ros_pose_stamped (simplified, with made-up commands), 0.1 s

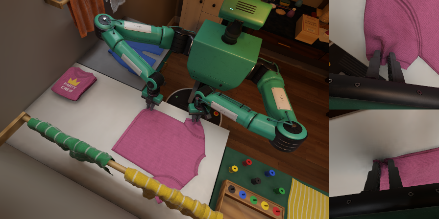R 422 -253 795, 20 -2 -98, 6 100 -1, 15. L 373 17 796, 17 10 -98, 49 -87 -1, 15. Base. Camera 871 -35 1664, -48 -14 -87, -42 90 9
right_pose: {position: {x: 0.4217, y: -0.2531, z: 0.7955}, orientation: {x: 0.027, y: 0.994, z: -0.007, w: 0.103}}
right_gripper: {position: 0.0150}
left_pose: {position: {x: 0.3725, y: 0.0166, z: 0.7958}, orientation: {x: -0.963, y: -0.252, z: -0.094, w: 0.028}}
left_gripper: {position: 0.0148}
base: {forward: 0.0000, left: 0.0000, turn_left: 0.000}

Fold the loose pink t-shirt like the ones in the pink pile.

right_pose: {position: {x: 0.4217, y: -0.2529, z: 0.7934}, orientation: {x: 0.027, y: 0.994, z: -0.005, w: 0.102}}
right_gripper: {position: 0.0148}
left_pose: {position: {x: 0.3724, y: 0.0166, z: 0.7932}, orientation: {x: -0.963, y: -0.251, z: -0.093, w: 0.028}}
left_gripper: {position: 0.0276}
